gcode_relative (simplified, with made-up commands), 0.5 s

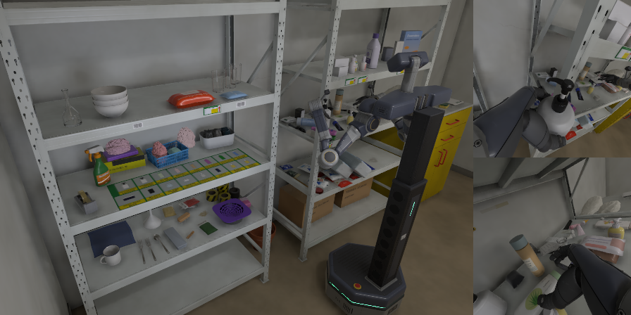R 618 -396 163, 78 32 -54, 40 -92 3, 74, tips 15 3 124, 24 91 126, 6 91 125, -10 40 66, -22 39 60. L 375 219 261, -9 -77 -64, -99 12 0, 69, tips 15 -5 124, 23 -89 125, 6 -90 125, -10 -43 56, -22 -42 51. Base. Camera -892 1645 942, 75 -47 -47, -54 -84 0

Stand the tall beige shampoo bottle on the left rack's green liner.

T1 G91 G1 X98.0 Y-25.0 Z1.0 A2.0 B-0.9 C-16.5 S74.1
T2 G91 G1 X0.0 Y0.0 Z0.0 A0.0 B0.0 C0.0 S54.6
